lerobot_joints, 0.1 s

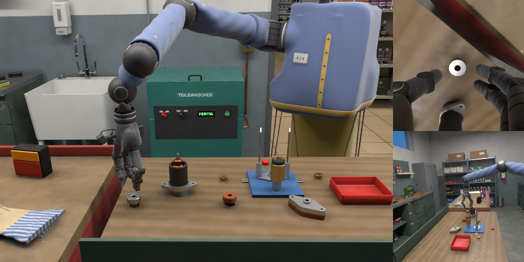R joints 106 16 -131 52 -69 34 -118, 1029 -249 93, 0 0 -100, -40 -92 0, 56, tips 0 -40 177, 15 38 178, -15 38 178. Torso joints 672. Base. Camera 1693 437 578, -78 -53 -34, -56 83 -2
{"j1.pos": 106.0, "j2.pos": 15.5, "j3.pos": -130.7, "j4.pos": 52.5, "j5.pos": -69.0, "j6.pos": 33.7, "j7.pos": -118.4, "grip.pos": 36, "thumb_x.pos": 0.0, "thumb_y.pos": -39.6, "thumb_z.pos": 176.9, "index_x.pos": 15.2, "index_y.pos": 38.4, "index_z.pos": 178.0, "middle_x.pos": -15.2, "middle_y.pos": 38.5, "middle_z.pos": 178.3, "t1.pos": 672.5, "forward.pos": 0.0, "left.pos": 0.0, "turn_left.pos": 0.0}

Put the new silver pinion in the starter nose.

{"j1.pos": 104.8, "j2.pos": 15.9, "j3.pos": -130.4, "j4.pos": 53.0, "j5.pos": -67.9, "j6.pos": 32.3, "j7.pos": -117.6, "grip.pos": 37, "thumb_x.pos": 0.0, "thumb_y.pos": -39.9, "thumb_z.pos": 176.9, "index_x.pos": 15.2, "index_y.pos": 38.6, "index_z.pos": 178.0, "middle_x.pos": -15.2, "middle_y.pos": 38.8, "middle_z.pos": 178.3, "t1.pos": 672.7, "forward.pos": 0.0, "left.pos": 0.0, "turn_left.pos": 0.0}
